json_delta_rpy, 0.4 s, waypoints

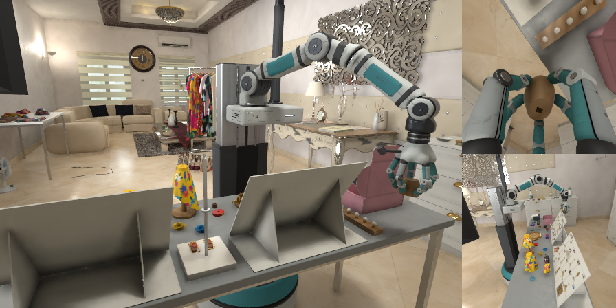R 701 241 182, 0 0 -100, -1 100 0, 50, tips 0 -31 146, 34 -11 146, 18 26 146, -22 30 146, -30 -10 146. Base. Camera 1229 -603 493, -90 37 -24, 38 92 1

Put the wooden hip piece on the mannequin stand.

{"arm": {"position": {"x": 12.4, "y": -97.6, "z": 80.6}, "rotation": {"roll": -0.4, "pitch": -0.1, "yaw": -25.4}, "grip": 0.22, "thumb": {"thumb_x": 0.0, "thumb_y": 10.9, "thumb_z": -4.4}, "index": {"index_x": -14.1, "index_y": 4.6, "index_z": -5.7}, "middle": {"middle_x": -9.5, "middle_y": -13.5, "middle_z": -6.7}, "ring": {"ring_x": 8.6, "ring_y": -12.2, "ring_z": -5.6}, "little": {"little_x": 13.1, "little_y": 4.9, "little_z": -5.2}}, "base": {"forward": 0.0, "left": -0.2, "turn_left": 0.0}}
